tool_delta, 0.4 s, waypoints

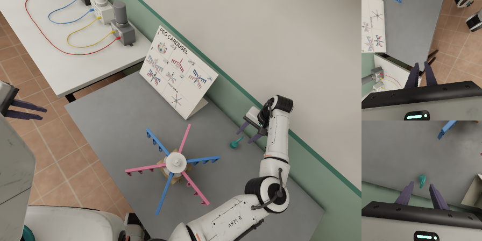R 404 700 334, -1 100 0, -76 -1 65, 54. L -411 582 317, 22 90 37, -39 43 -81, 19. Base. Camera 832, 13 86 49, 99 -14 0

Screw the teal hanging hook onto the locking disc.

R499503613501500498500 L500500500 B500500500
